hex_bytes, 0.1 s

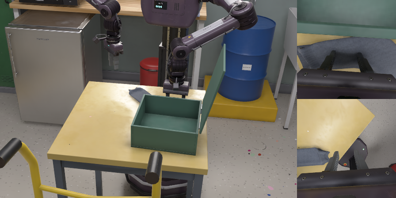R -151 751 1631, 0 100 -1, -56 1 83, 39. L 142 846 1412, 0 100 0, -98 0 21, 56. Base. Camera 862, 1 50 87, 100 -3 0

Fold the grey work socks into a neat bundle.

800800800800800800A4F80682A80080080080094F800800800
